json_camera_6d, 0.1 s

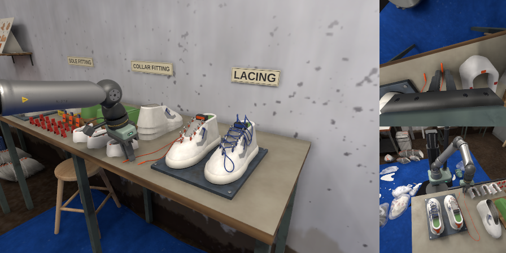R -197 98 749, 14 86 49, -72 -25 65, 12. Base. Camera 374, 0 -93 -36
{"arm": {"position": [-0.197, 0.098, 0.749], "rotation": [-0.681, 0.448, -0.579, -0.718, -0.252, 0.649], "gripper": 0.012}, "base": [0.000, 0.000, 0.000]}

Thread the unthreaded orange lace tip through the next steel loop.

{"arm": {"position": [-0.197, 0.098, 0.749], "rotation": [-0.681, 0.448, -0.579, -0.718, -0.252, 0.649], "gripper": 0.000}, "base": [0.000, 0.000, 0.000]}
